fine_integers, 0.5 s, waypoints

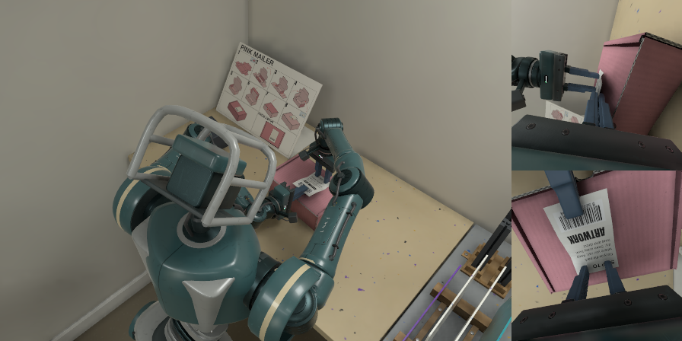R 580 10 90, 2 -1 -100, 21 98 0, 30. L 483 24 95, 97 -18 -16, -16 3 -99, 0. Base. Camera -306 -407 1089, 55 43 -71, 63 -78 1
57963,951,8960,3317,31081,-73,2960,48345,2371,9537,-12256,14728,-12551,30,0,0,0

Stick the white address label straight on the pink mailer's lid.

58025,871,8660,3327,31063,-90,2965,48204,2381,9928,-12245,14746,-12574,1230,-7,22,-2
